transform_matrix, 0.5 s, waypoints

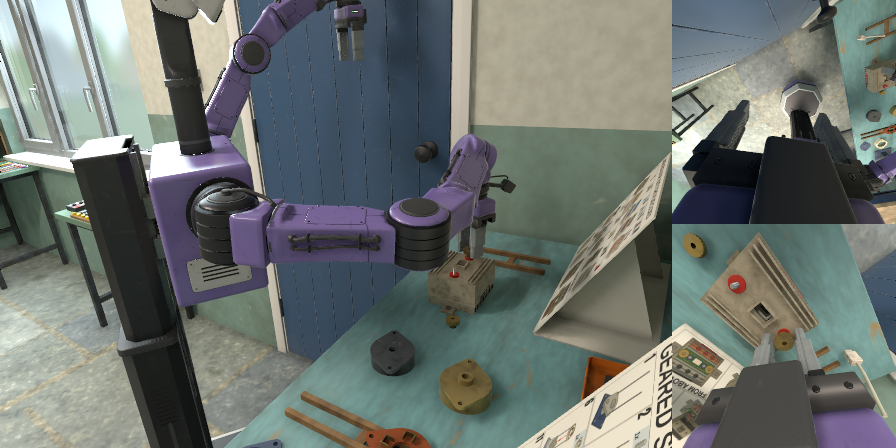R 578 -164 95, 0 0 -100, -12 99 0, 32. L 509 300 503, 0 0 -100, 0 -100 0, 94. Base. Camera 25 -925 543, 29 88 -37, 94 -34 -8
right matrix: -0.993 -0.122 -0.002 0.578 -0.122 0.993 -0.002 -0.164 0.002 -0.002 -1.000 0.095; gripper: 0.032
left matrix: 1.000 0.001 0.002 0.509 0.001 -1.000 0.001 0.300 0.002 -0.001 -1.000 0.503; gripper: 0.094
base: 0.000 0.000 0.000

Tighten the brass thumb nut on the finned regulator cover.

right matrix: -0.951 -0.308 -0.002 0.578 -0.308 0.951 -0.003 -0.164 0.003 -0.003 -1.000 0.094; gripper: 0.003
left matrix: 1.000 0.000 0.001 0.508 0.000 -1.000 0.001 0.300 0.001 -0.001 -1.000 0.503
